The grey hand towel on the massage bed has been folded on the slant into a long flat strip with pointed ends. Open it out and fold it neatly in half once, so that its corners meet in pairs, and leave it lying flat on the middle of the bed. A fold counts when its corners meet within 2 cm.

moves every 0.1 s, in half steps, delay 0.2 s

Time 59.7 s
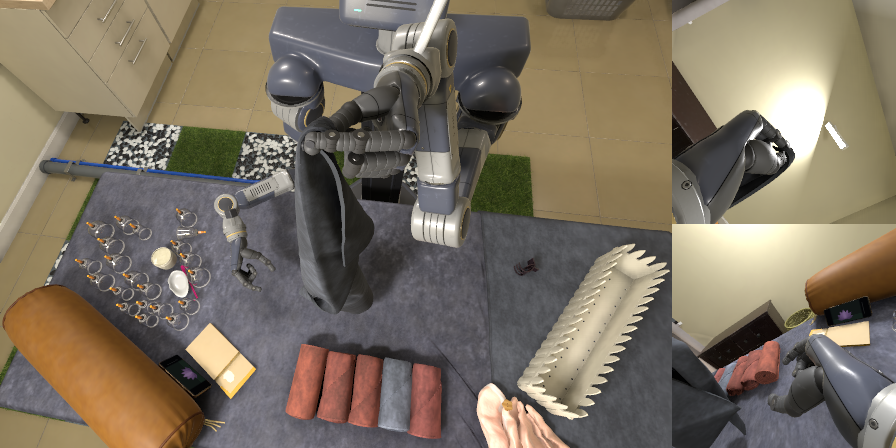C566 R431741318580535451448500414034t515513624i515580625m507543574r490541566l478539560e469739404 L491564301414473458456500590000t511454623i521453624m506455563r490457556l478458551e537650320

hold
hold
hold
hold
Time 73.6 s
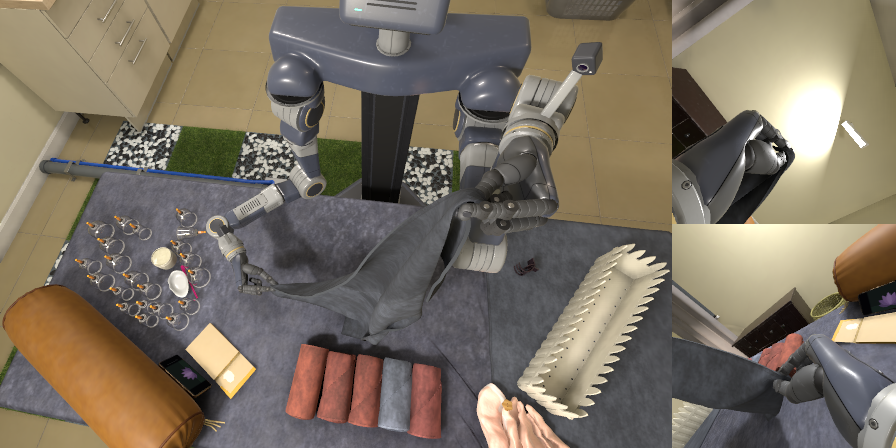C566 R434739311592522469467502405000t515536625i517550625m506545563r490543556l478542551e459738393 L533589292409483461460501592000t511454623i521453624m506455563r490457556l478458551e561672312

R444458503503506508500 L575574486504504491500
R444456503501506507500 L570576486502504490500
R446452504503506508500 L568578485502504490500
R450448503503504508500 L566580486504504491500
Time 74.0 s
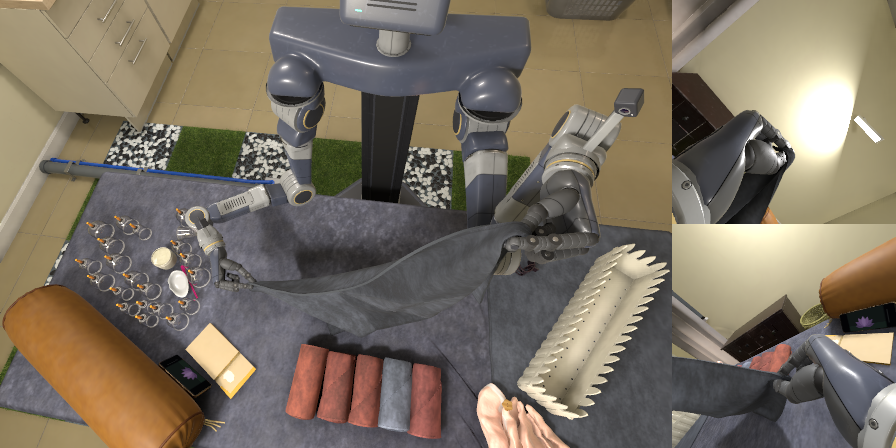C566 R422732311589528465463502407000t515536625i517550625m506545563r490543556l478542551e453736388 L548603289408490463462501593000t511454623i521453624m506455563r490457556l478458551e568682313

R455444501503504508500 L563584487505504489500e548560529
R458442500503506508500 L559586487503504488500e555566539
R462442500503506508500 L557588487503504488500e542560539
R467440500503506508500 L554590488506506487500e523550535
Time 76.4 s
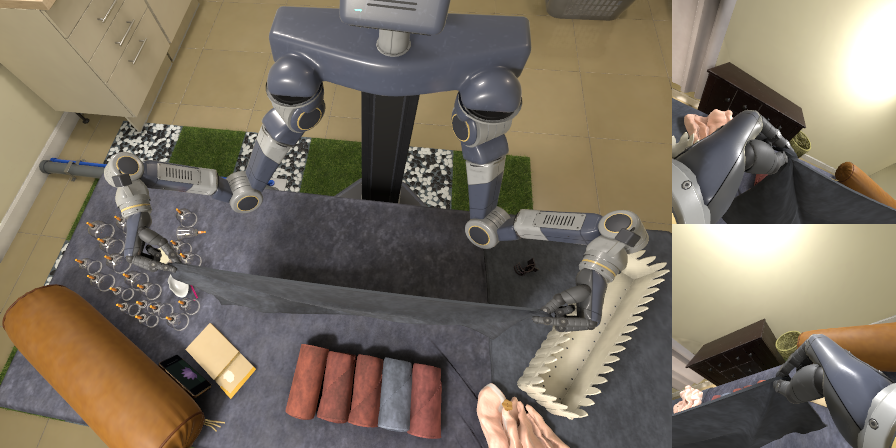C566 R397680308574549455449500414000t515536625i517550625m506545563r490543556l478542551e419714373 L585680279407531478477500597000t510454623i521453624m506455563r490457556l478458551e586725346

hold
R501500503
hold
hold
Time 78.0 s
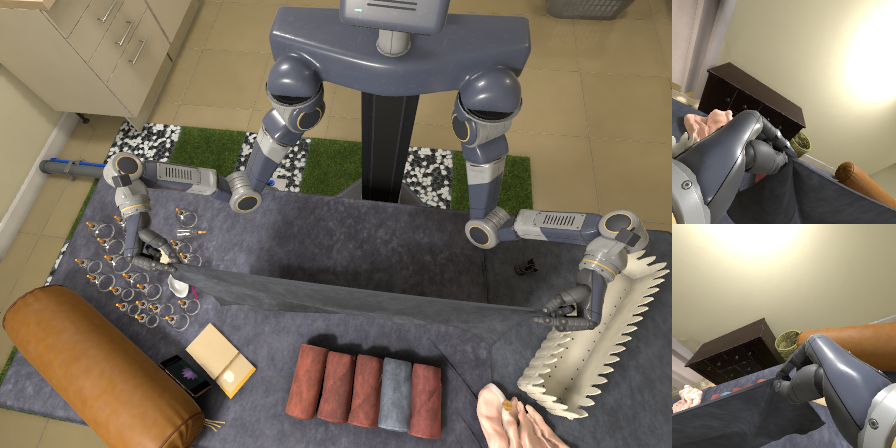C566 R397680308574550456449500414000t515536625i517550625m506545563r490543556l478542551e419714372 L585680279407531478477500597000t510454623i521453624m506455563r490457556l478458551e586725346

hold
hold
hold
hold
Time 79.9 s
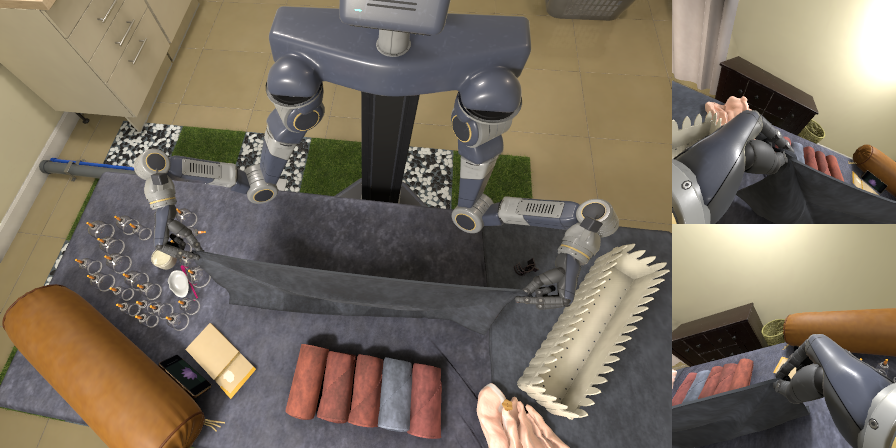C566 R399701324566563459447500415000t515536625i517550625m506545563r490543556l478542551e428727387 L587700294412542478476500597000t510453623i521453624m506455563r490457556l478458551e580734362

R512540583505508504500e536522550 L512540583503492495500
R514542579503508503500e543520535 L513544581503492495500i499511495
R513550577503508503500 L513550577503492495500
R512558574505508504500 L512558574503494495500
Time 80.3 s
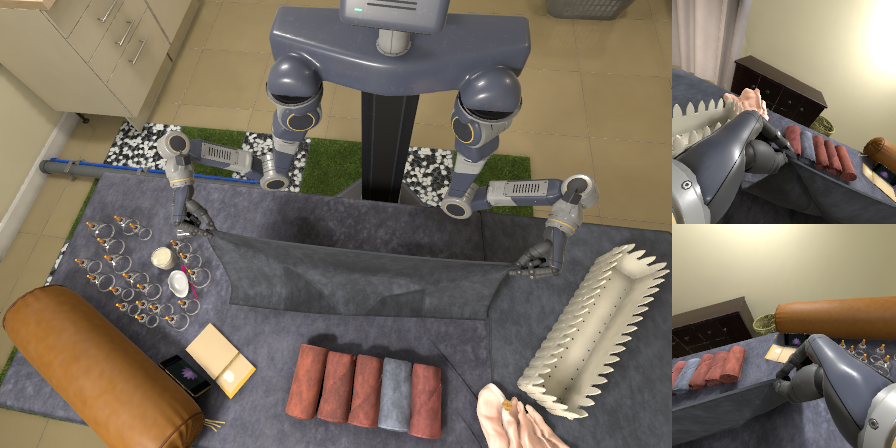C566 R402709342560567456442500419000t515536625i517550625m506545563r490543556l478542551e436733400 L590709312416547473470500595000t510454623i521453624m506455563r490457556l478458551e574738375

R513564572505508504500 L511564571503492495500
R512568569505508504500 L510570569502492496500
R512570565505508504500 L511572567502492496500
R510572564503508503500 L510572564503492495500
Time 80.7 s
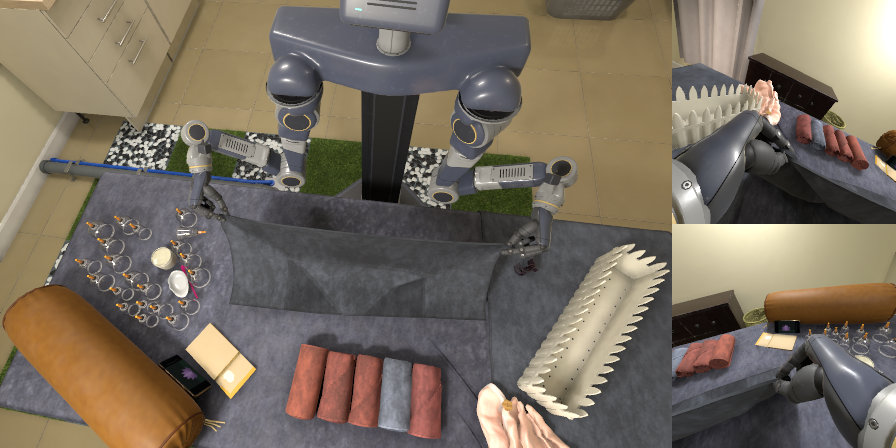C566 R405721358555570454436500423000t515536625i517550625m506545563r490543556l478542551e450737404 L593721328420551468463500593000t511454623i521453624m506455563r490457556l478458551e564739388

R510574564503508503500 L510574564503492495500
R511572562505508504500 L510572564502492496500
R512566560505508504500 L509568561502492496500
R511562558505508503500 L509564557503492495500e479488528
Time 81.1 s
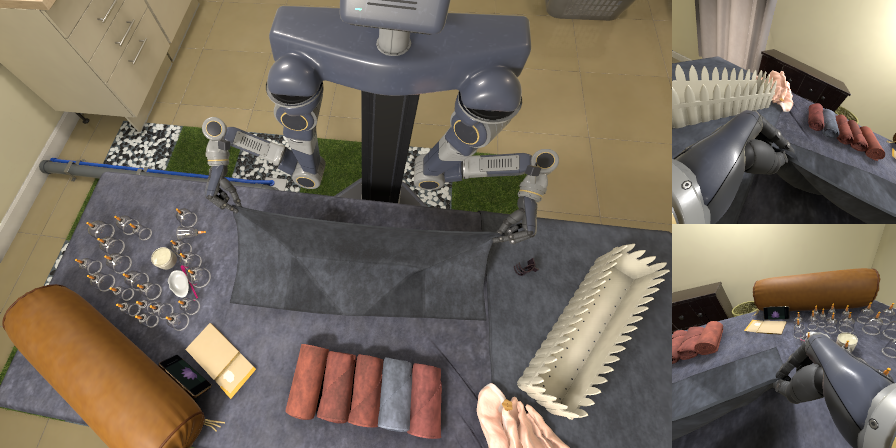C566 R407737372550572452431499427000t515536625i517550625m506545563r490543556l478542551e463739403 L595737342424554464457500590000t511454623i521453624m506455563r490457556l478458551e553736398

R509562557505506503500 L509560557504494495500e484486539
R509560557505506504500 L507560556504494495500e488484545
R510560555505506504500 L508560554503494495500e491484549
R510560555505506504500 L510560555503494495500e494486537
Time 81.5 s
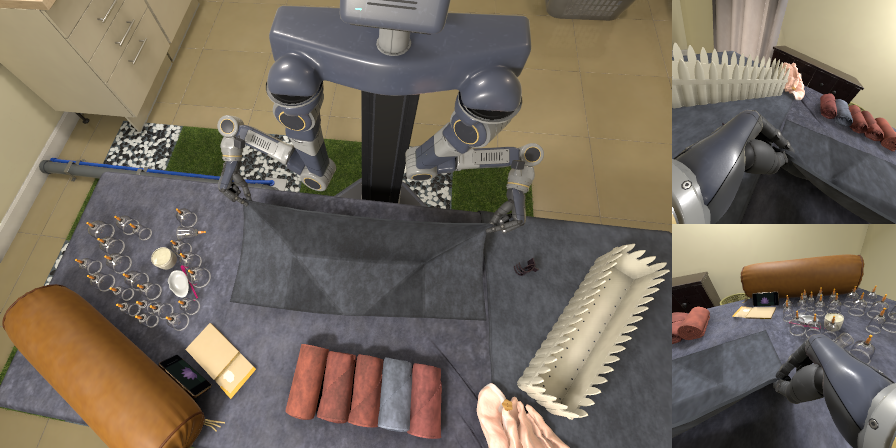C566 R409751385545575452427500432000t515536625i517550625m506545563r490543556l478542551e469739401 L597751355428556460452500588000t511454623i521453624m506455563r490457556l478458551e548733404

R511558553504506502500 L510558555504494495500
R510554551504506502500 L508554550503494497500
R508544541503504503500 L506546540502496496500
R504532528504502502500 L504534530502498496500
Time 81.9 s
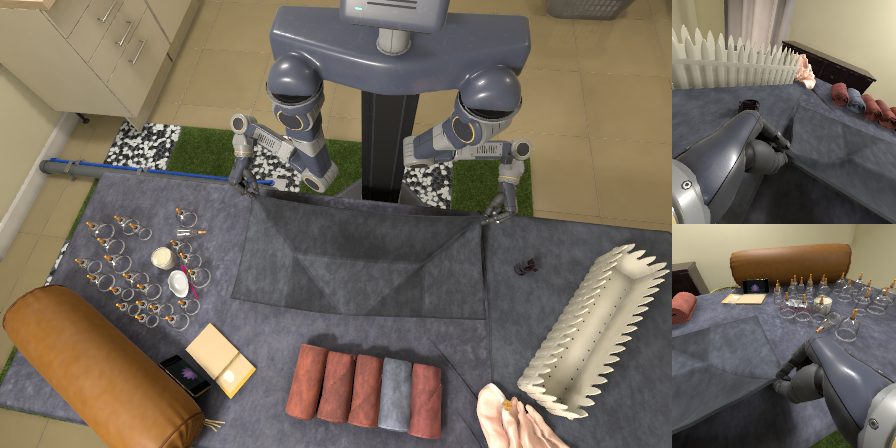C566 R411764397541577451424500435000t515536625i517550625m506545563r490543556l478542551e470739400 L599764367432560458448500585000t511454623i521453624m506455563r490457556l478458551e547731411

R501518516 L503518517
R499506506502500501500
R500502500
hold
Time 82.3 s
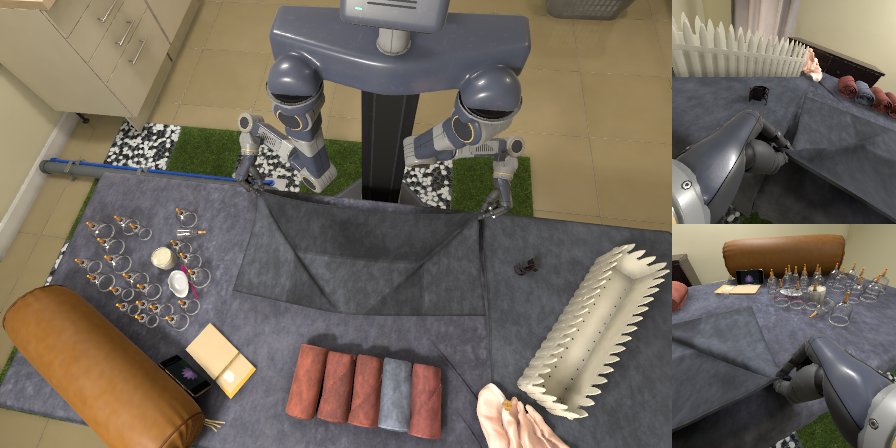C566 R412771404539578452422500437000t515536625i517550625m506545563r490543556l478542551e469739400 L600771374434562457446500584000t511454623i521453624m506455563r490457556l478458551e547731412

hold
hold
L501504498
hold
hold
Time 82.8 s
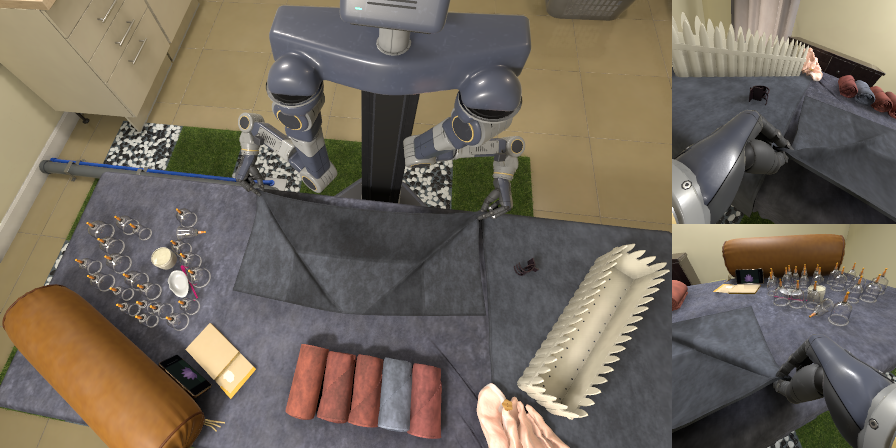C566 R412771404539579452422500437000t515536625i517550625m506545563r490543556l478542551e469739400 L600771374434562457446500584000t511454623i521453624m506455563r490457556l478458551e547731412

hold
R499498497 L501500498
R498478490 L498484490
R496458480502496501500 L496468485
R496456476 L497466483500502500500
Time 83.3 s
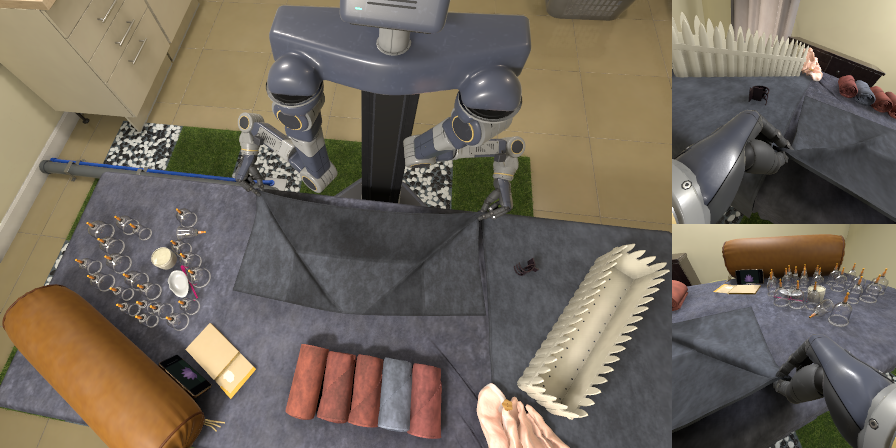C566 R412769403539579452422500437000t515536625i517550625m506545563r490543556l478542551e469739400 L600769373434562457446500584000t511454623i521453624m506455563r490457556l478458551e547731412

R496462474499496502500 L498470481501504498500
R496466474499496502500 L498472481
R496466465500496500500 L496472476500502500500
R492464446500494500500 L493472462501504498500
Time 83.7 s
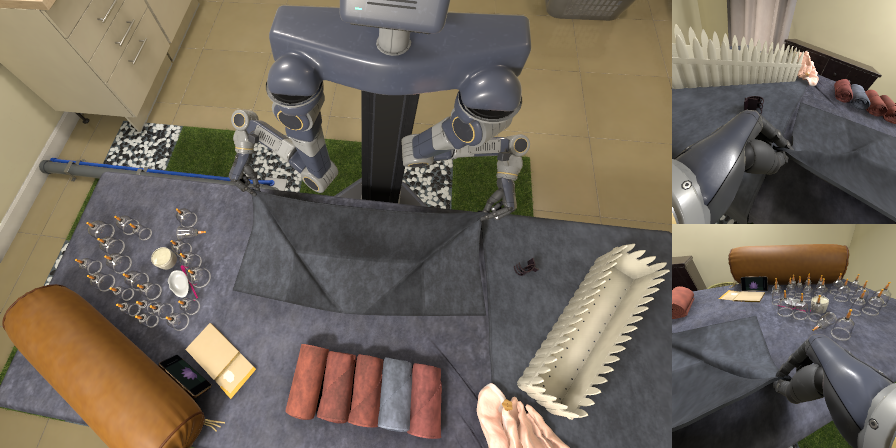C566 R411760398539580454424500435000t515536625i517550625m506545563r490543556l478542551e470739400 L599763369434563459447501585000t511454623i521453624m506455563r490457556l478458551e546730412

R488464426500492500500 L492474450501506498500
R487470415499490502500 L491478447501504498500
R486478410499490502500 L492484446501504498500
R485484407500492500500 L492488446501504498500
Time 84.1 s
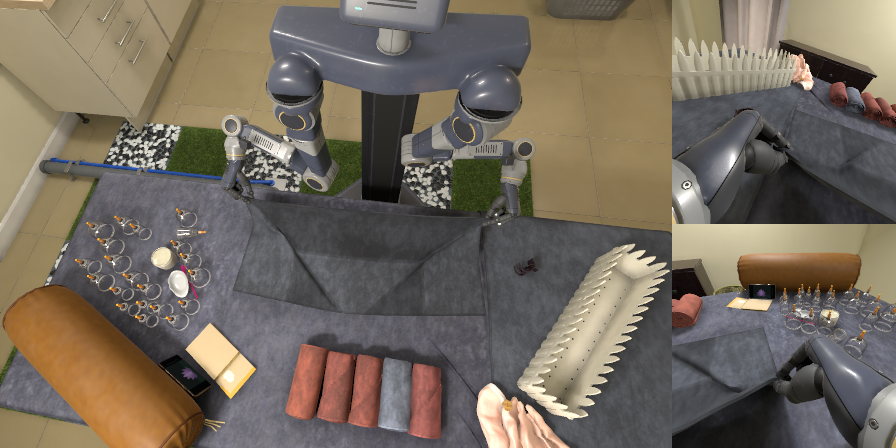C566 R409752385542580457428500431000t515536625i517550625m506545563r490543556l478542551e471739400 L598756361433564461450500587000t511454623i521453624m506455563r490457556l478458551e545730412

R486492410500496500500 L491494443503504499500
R487502415503498499500 L490502440504500500500e504504491
R488516422503500497500 L490514440508496502500e501502494
R488534431504504495500 L491528443514490504500e500502496
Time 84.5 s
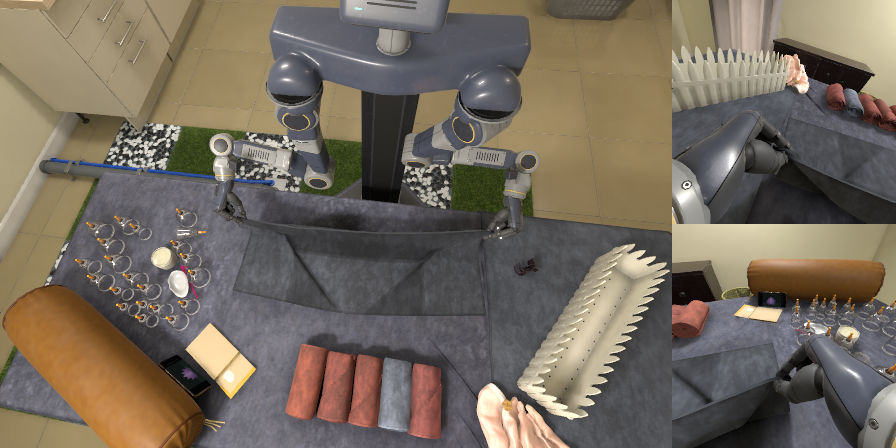C566 R406749365544580460432500427000t515536625i517550625m506545563r490543556l478542551e470739402 L595754348433565465453499588000t511454623i521454624m506455563r490457556l478458551e546730412

R490546440506508496500 L493538448518486504500e500502500
R491548447508510497500 L493540453520482505500e499502497
R492546455507510494500 L493538457519484507500
R493542462506510496500 L495534463517484506500
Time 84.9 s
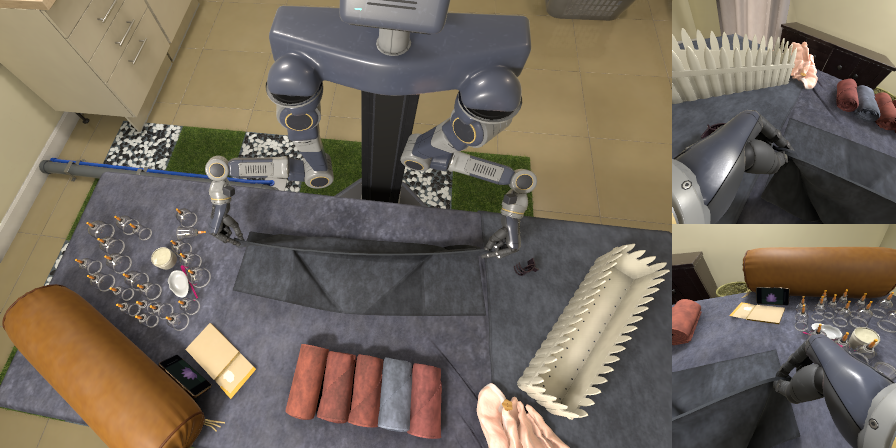C566 R403757350546581462430506429000t515536625i517550625m506545563r490543556l478542551e469739403 L593760336434567467446488583000t511454623i521454624m506455563r490457556l478458551e547731411

R495536469505510498500 L497530468514486504500
R496530474505508498500 L496526474512488503500
R496524476505508498500 L497522479512490503500
R496524476505508498500 L497520479512490503500
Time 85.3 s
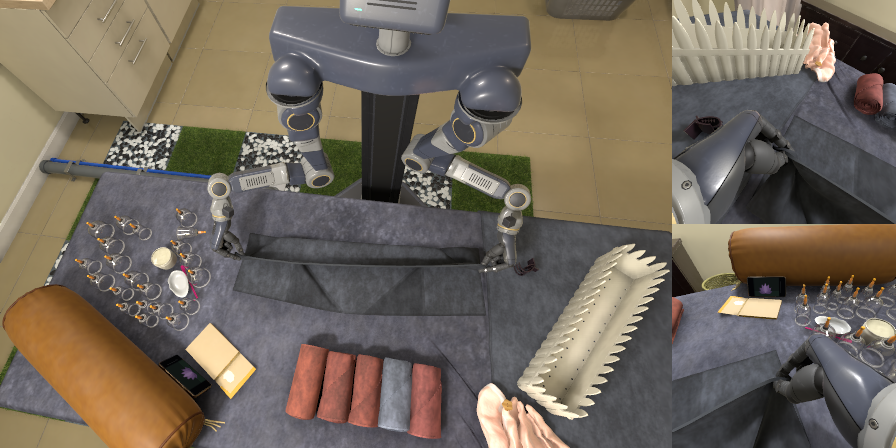C566 R402765341546581463426512434000t515536625i517550625m506545563r490543556l478542551e468739404 L592767328434568468438476575000t511454623i521454624m506455563r490457556l478458551e548732410

R497524479505508498500 L497520479510490502500
R498522481505508498500 L498520481510488502500
R498522481505508498500 L499520484512488503500
R498522481504510500500 L497520483512490503500
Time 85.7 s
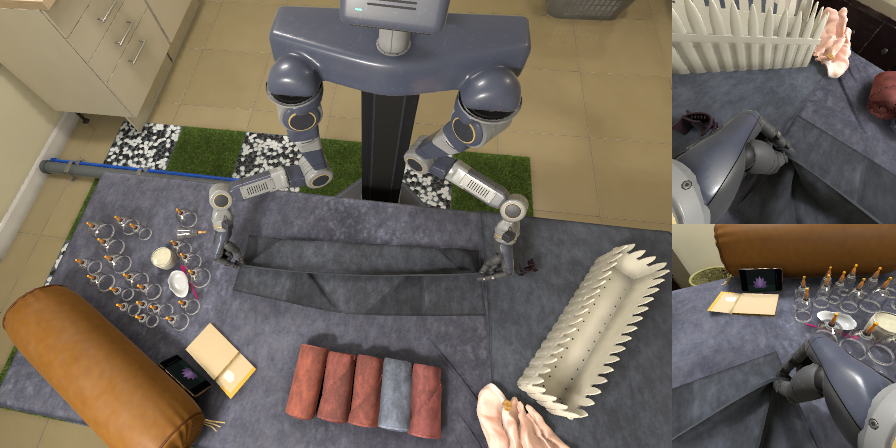C566 R401770336545582464422517439000t515536625i517550625m506545563r490543556l478542551e467739404 L591771323435569469433468567000t511454623i521454624m506455563r490457556l478458551e550733410

R498520486504510500500 L497518483510490502500
R499520488505508498500 L500516487508490502500
R498514490504506500500 L500512491506492501500
R500508496 L500508496
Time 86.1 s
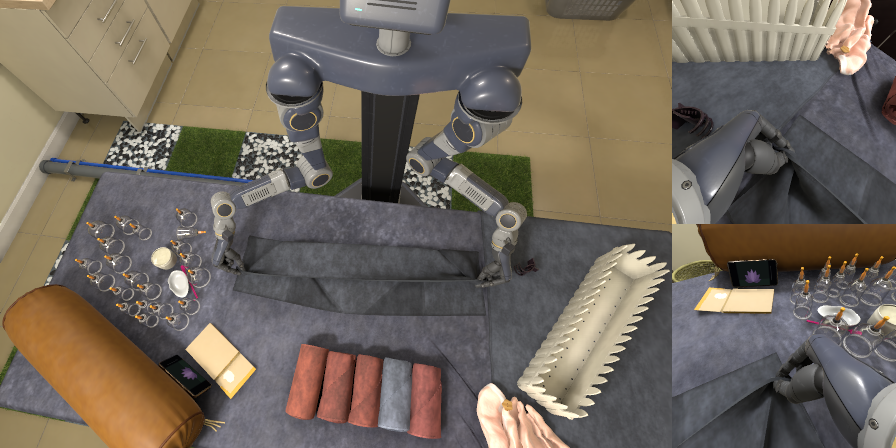C566 R401775332544582464419520445000t515536625i517550625m506545563r490543556l478542551e466739404 L591775319436570469429461559000t511454623i521454624m506455563r490457556l478458551e552733409

L500504500500498500500
hold
hold
hold
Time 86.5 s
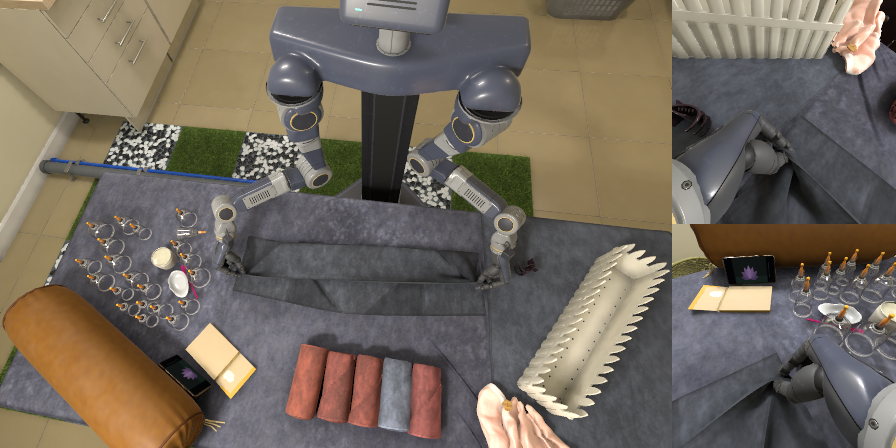C566 R400776331543583465418521447000t515536625i517550625m506545563r490543556l478542551e465739404 L591776318437571469427460556000t511454623i521454624m506455563r490457556l478458551e553734408

hold
L501502503
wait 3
R498502495 L498502490
R495502487 L497504477
R495502482 L498504471
R495502482 L498502471
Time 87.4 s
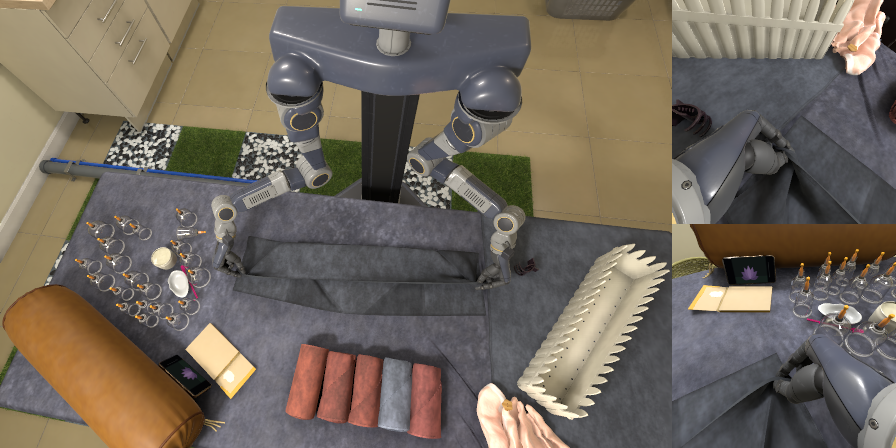C566 R400776331543583465418521447000t515536625i517550625m506545563r490543556l478542551e465739404 L590776317437571468427460556000t511454623i521454624m506455563r490457556l478458551e553734408

R496504485 L496504474
R497502488 L498502475
R497500492 L498502486
L500502496
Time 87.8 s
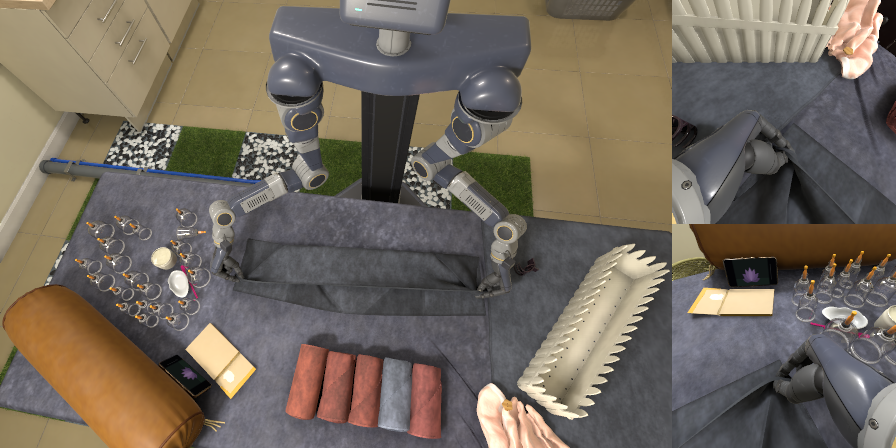C566 R399777327543583465418521447000t515536625i517550625m506545563r490543556l478542551e462739403 L590777311437571469427460556000t511454623i521454624m506455563r490457556l478458551e556735405

hold
hold
hold
hold
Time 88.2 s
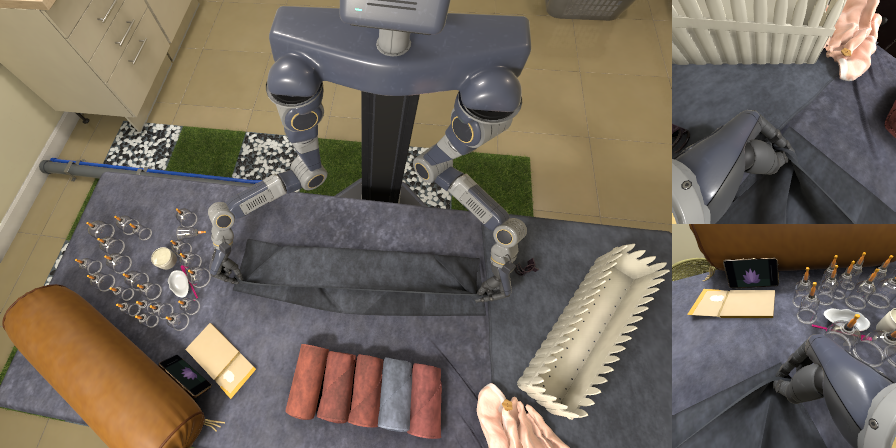C566 R399776326543583465418520447000t515536625i517550625m506545563r490543556l478542551e461739403 L589777309437571468427460556000t511454623i521454624m506455563r490457556l478458551e558736404

R501502503
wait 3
R499502497 L502502501
R500504496 L503504499
R499504497
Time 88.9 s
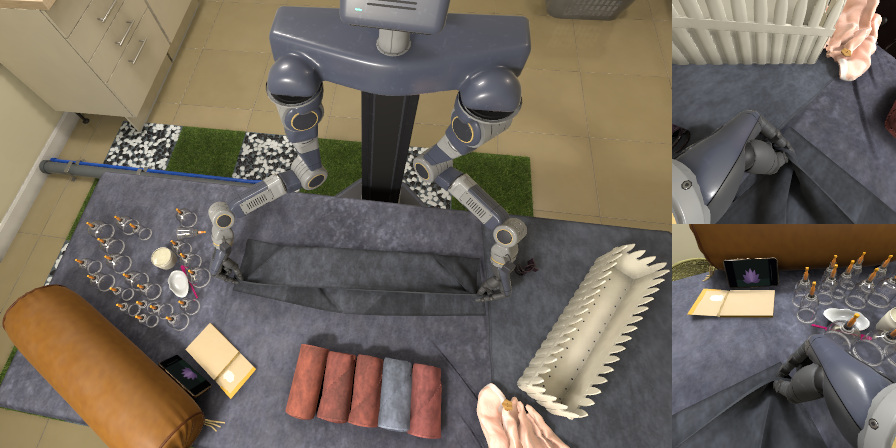C566 R399776326543583465417520447000t515536625i517550625m506545563r490543556l478542551e462739403 L589777309437571468427460556000t511454623i521454624m506455563r490457556l478458551e557736404

Ri502485494
Rt501509497i501493497m500500502r500499502l500499501 Lt505497499i497504498m500500502r500501502l500501501
Rt500498499i498508500m500499507r500499503l501499502 Lt505511501i496490501m500501507r500502506l501502505
Rt499491499i496522501m500499507r500498508l501498507 Lt505521502i495478502m500501507l501503506
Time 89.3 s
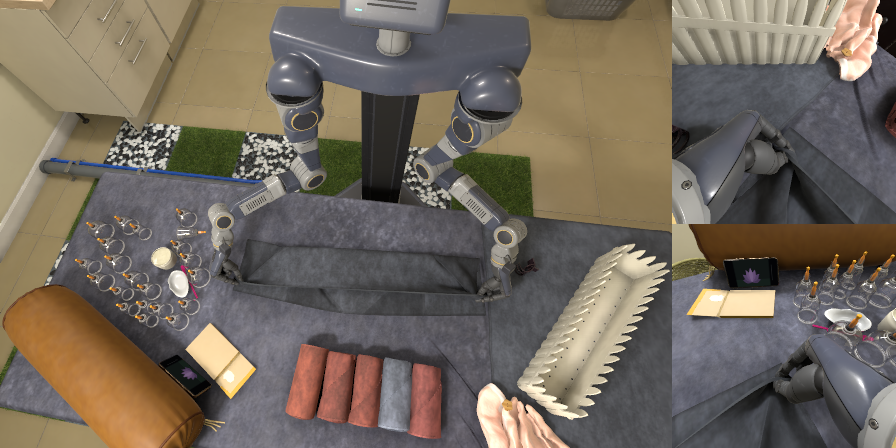C566 R399777325543583465418520447000t515535625i519550625m506545563r490543556l478542551e461739403 L590777308437571469427460556000t511454623i521454624m506455563r490457556l478458551e558736404

Rt500489500i497521500m500500506r500499505l501498506 Lt507522502i497476501m500500506r500501508l501502507
Rm500500502 Lt503515501m500500502
Rt500496500i499504499m500500502r500500502l500499502 Lt500505500i499495500m500500502r500501503l500500502
Rm500500502l500500502 Lm500500502r500500501l500500501
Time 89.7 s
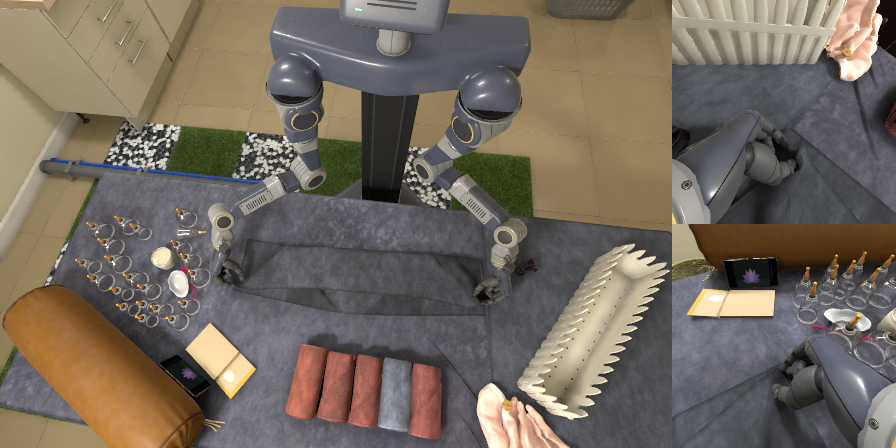C566 R399777325543583465417520447015t515526624i515568626m506544571r490541563l479539557e461739403 L590777308437571468427460556014t515473624i516433625m506456571r490459564l479461558e558736404

Ri500499500m500500502r500500502 Li499499501m500500502
Rm500500502r500500502 Lm500500502
Rm500500502 Lm500500502
Li499498500
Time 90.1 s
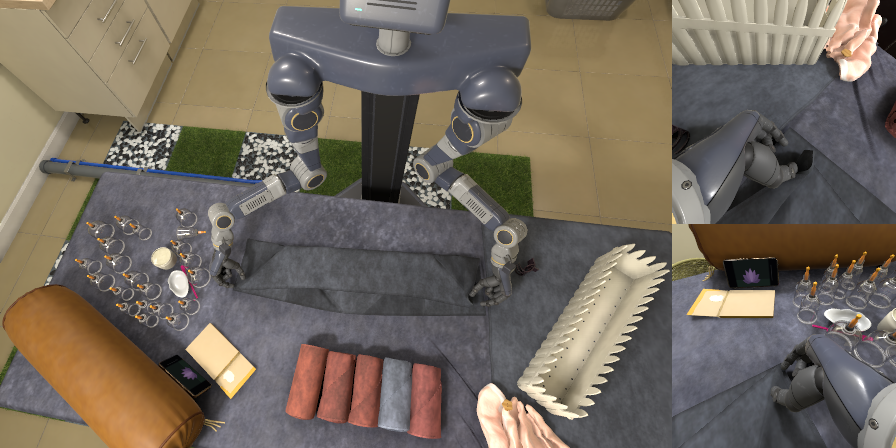C566 R399777325543583465417520447017t515524624i515570625m506544573r490541565l478539559e461739403 L590777308437571468427460556017t515476624i515432626m506456573r490460566l478461559e558736404

hold
L502504501
R496492500 L512504499i499498500
R489482499 L524502496502500501500i499497500
R487476500 L531502495
R488476501 L529502494
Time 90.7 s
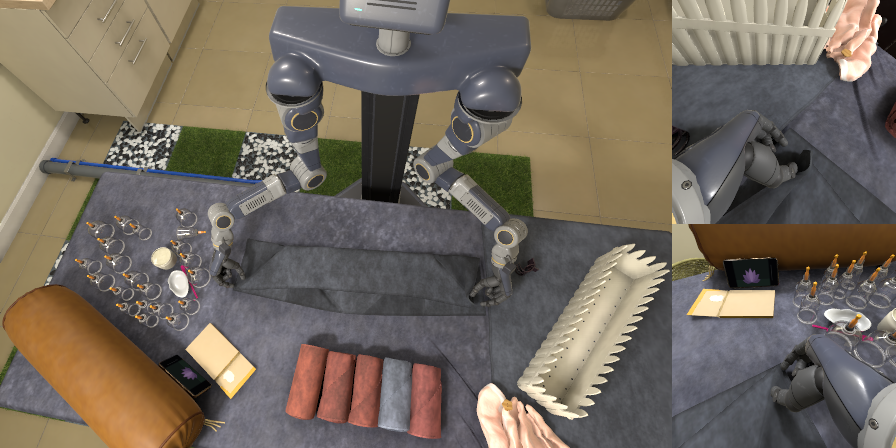C566 R398776325543583465418521447017t515524624i515570625m506544574r490540566l478539560e460739402 L591777308437571469427460556016t515476624i515432625m506456574r490460566l478461559e559737402

R490474502 L527502495
R495470502 L522500495i499497501
R498460504498500499500 L521500497
R501452507496498498500 L521500497i499497500
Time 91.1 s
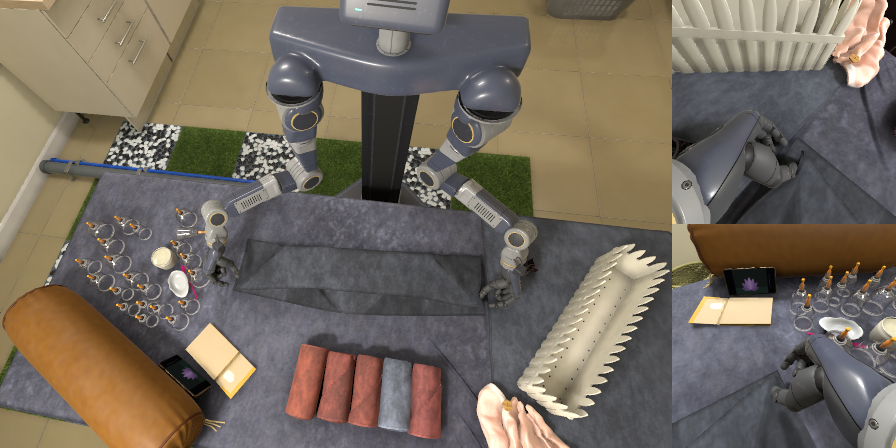C566 R396771325543583465418521447017t515524624i515569625m506544574r490540566l478539560e458738401 L597777307437571469427459556017t515476624i515432625m506456574r490460566l478461559e561737398

R501446516489496499500 L520498496
R505444522485496500500 L517496497
R509446528483494499500 L514494498i500501500
R510450531481494498500 L512494499i501502500
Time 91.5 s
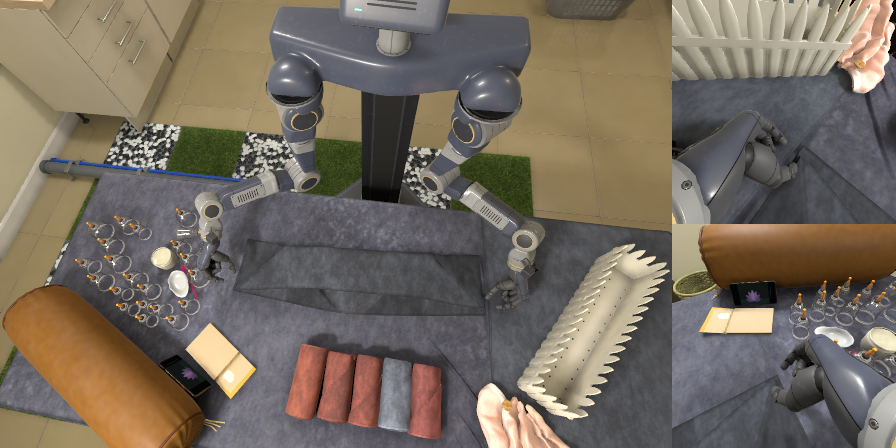C566 R395760327544581462418519446017t515524624i515569625m506544574r490540566l478539560e457738401 L601776306437571469427459556018t515476624i514429625m506456574r490460566l478461559e563738395

R512456532481492498500 L509496500
R512462532481492498500 L504496500i500502500
R510470527485494500500 L503498499
R508480521489496499500 L502498501i500501500
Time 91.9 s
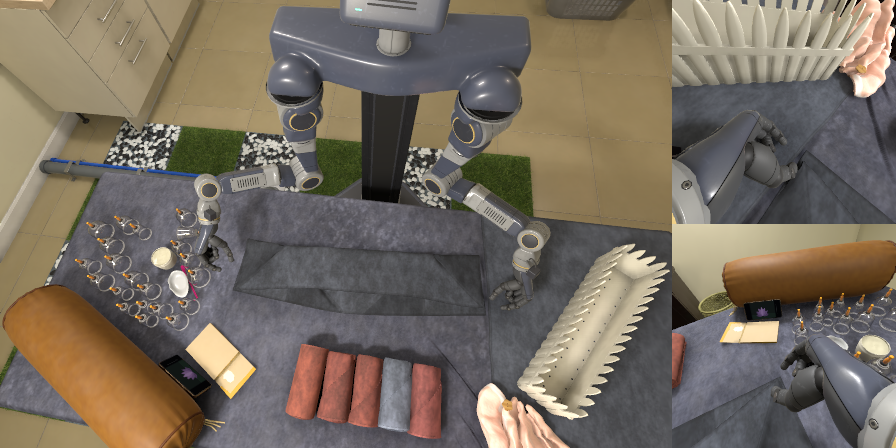C566 R398747333547575452421510439017t515524624i515569625m506544574r490540566l478539560e460739402 L604775305437571469427459556018t515476624i515430625m506456574r490460566l478461559e564738393

R503490512494498499500
hold
hold
hold
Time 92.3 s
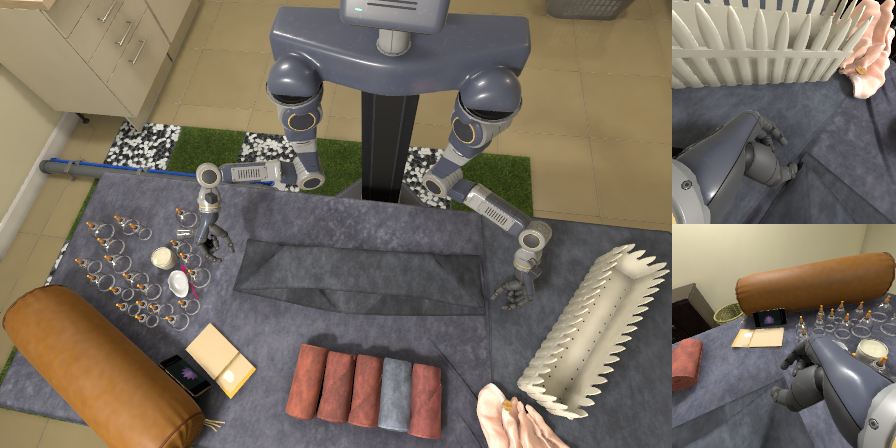C566 R399743337548571448423506437017t515524624i515569625m506544574r490540566l478539560e461739402 L604774305437571469427459556017t515476624i515430625m506456574r490460566l478461559e564738392

R502502501 L483500508
L466498517
L458498520
L456498519
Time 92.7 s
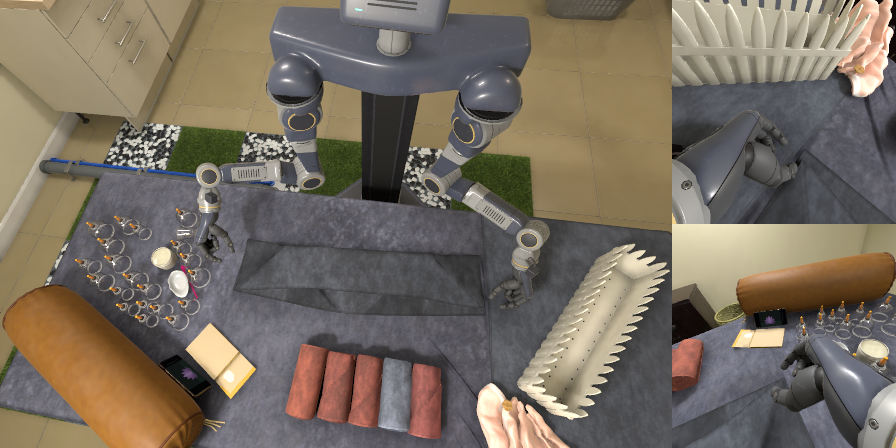C566 R399743337548571448423506437017t515524624i515569625m506544574r490540566l478539560e461739402 L601774306437571469427460556017t515476624i515430625m506456574r490460566l478461559e563738394

L455500517
L458502516
L469508510
L482514505
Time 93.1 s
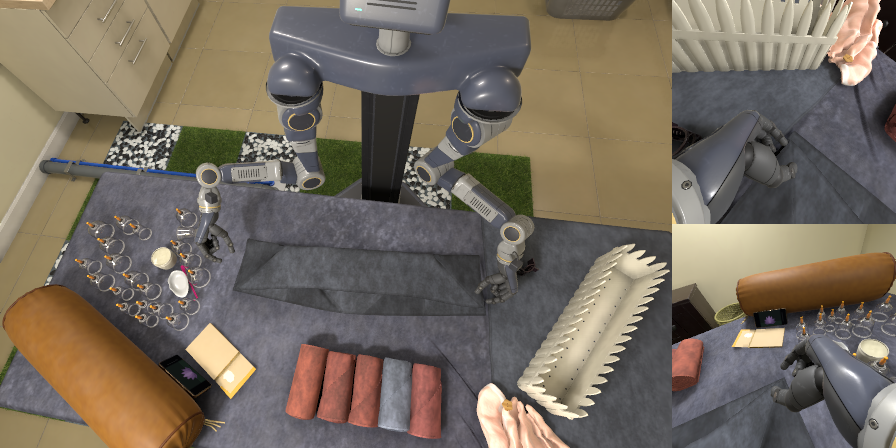C566 R399743337548571448423506437017t515524624i515569625m506544574r490540566l478539560e461739402 L592773310437571469427460556017t515476624i515430625m506456574r490460566l478461559e558736402

L493518501
L496520500
L497514501
hold
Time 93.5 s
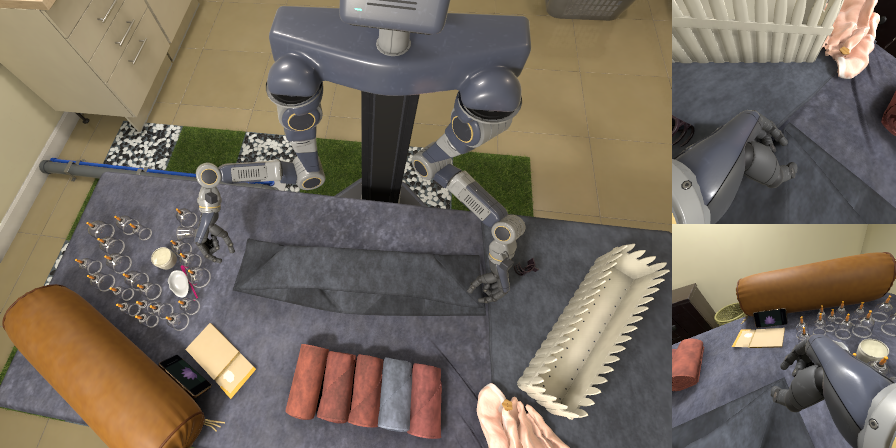C566 R399743337548571448423506437017t515524624i515569625m506544574r490540566l478539560e461739402 L588776311437571469427460556017t515476624i515430625m506456574r490460566l478461559e557735406

hold
L502504496
L502502490
L504502486
L504502486
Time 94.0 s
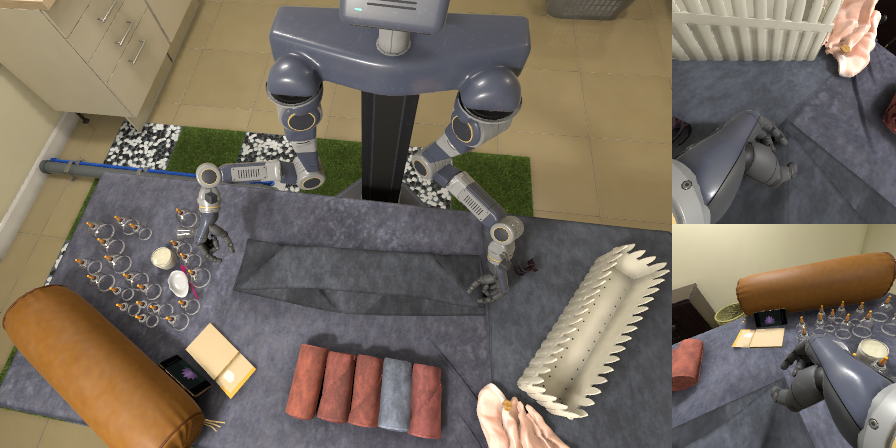C566 R399743337548571448423506437017t515524624i515569625m506544574r490540566l478539560e461739402 L588777310437571469427460556017t515476624i515432625m506456574r490460566l478461559e557735406

L501502487
L501502489
L501502494i499498500
hold
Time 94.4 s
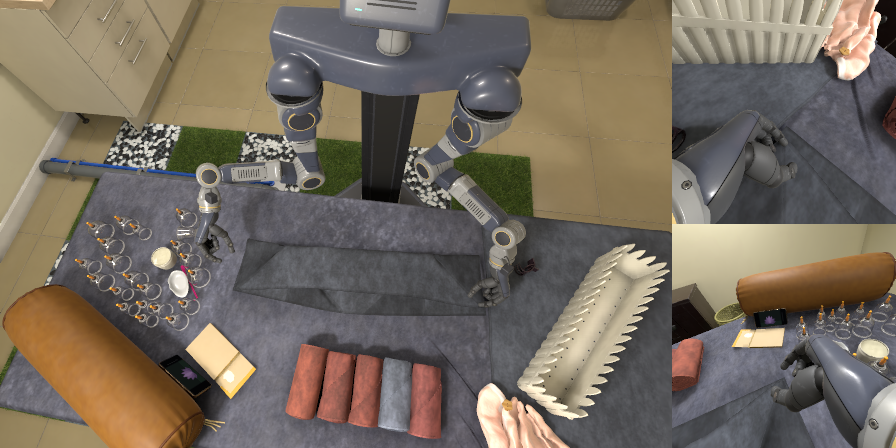C566 R399743337548571448423506437017t515524624i515569625m506544574r490540566l478539560e461739402 L588777307437571469427459556017t515476624i515432625m506456574r490460566l478461559e558736404

hold
L503502503494506499500
L506500507490510498500
L507498510488512497500i500499501
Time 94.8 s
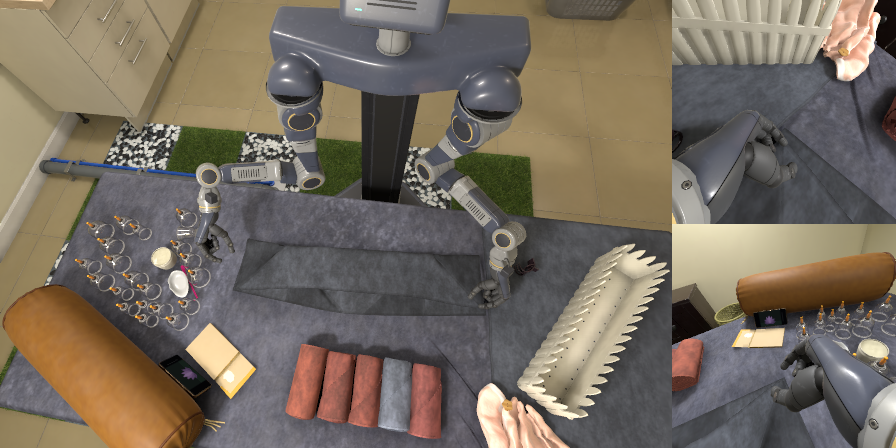C566 R399743337548571448423506437017t515524624i515569625m506544574r490540566l478539560e461739402 L588777306437571469427459556017t515476624i515431625m506456574r490460566l478461559e559736403

L504498511487512494500
L504502511487514494500i500501500
L505502509486514496500
L503500508486512496500
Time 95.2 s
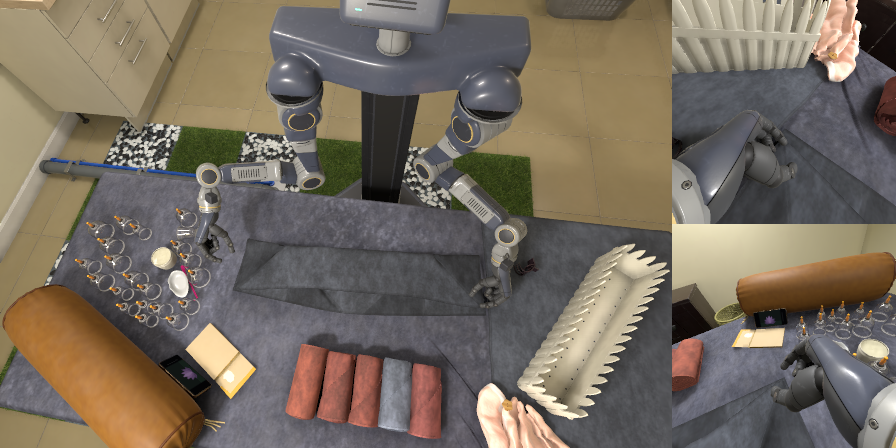C566 R399743337548571448423506437017t515524624i515569625m506544574r490540566l478539560e461739402 L589776308436570469432467565018t515476624i515429626m506456574r490460566l478461559e557736404

L503500508487512494500
L502502510487514494500
L502502510489514495500
L503502508489512495500
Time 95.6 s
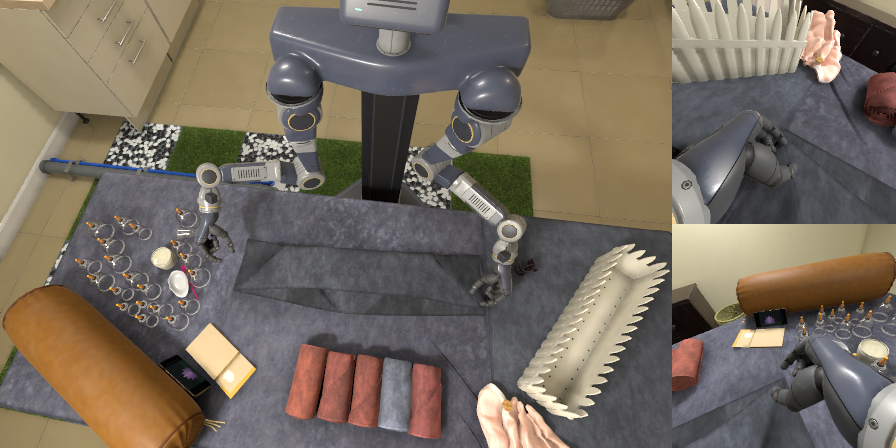C566 R399743337548571448423506437017t515524624i515569625m506544574r490540566l478539560e461739402 L589776309436570468437476574017t515476624i515431625m506456574r490460566l478461559e556735405

L504502506489510495500
L501504507492508498500
L500504504494506499500
L500504504495506497500
